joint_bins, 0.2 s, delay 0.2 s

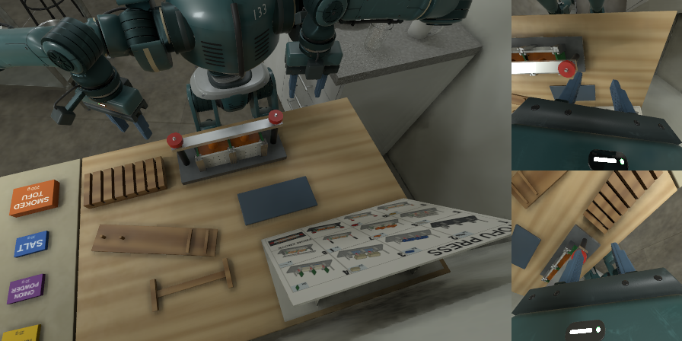R joints 141 74 -111 131 -61 102 94, 291 -284 210, 1 0 -100, -59 -81 0, 52. L joints 113 42 -80 128 -62 98 -105, 293 127 211, 1 0 -100, 25 97 0, 52. Torso joints 394. Base. Camera 692 -110 669, -44 12 -89, 28 96 -1

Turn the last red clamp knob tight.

128 129 128 128 128 129 127 120 128 129 128 128 128 128 128 121 128 128 128 128
